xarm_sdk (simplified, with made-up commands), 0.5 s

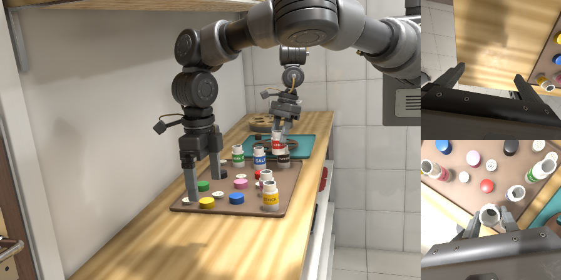R 458 -13 125, 22 26 -94, 76 -64 0, 43. L 480 540 181, 0 0 -100, 0 -100 0, 110. Base. Camera 121 1273 504, 40 -88 -27, -92 -39 -10
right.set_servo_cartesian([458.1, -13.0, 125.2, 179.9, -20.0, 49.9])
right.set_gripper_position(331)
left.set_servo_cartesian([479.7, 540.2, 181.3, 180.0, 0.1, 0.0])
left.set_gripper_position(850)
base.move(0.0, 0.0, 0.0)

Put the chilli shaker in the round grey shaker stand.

right.set_servo_cartesian([474.4, -88.3, 157.0, 179.8, -20.0, 43.1])
right.set_gripper_position(253)
left.set_servo_cartesian([479.8, 540.0, 181.4, 180.0, 0.0, 0.0])
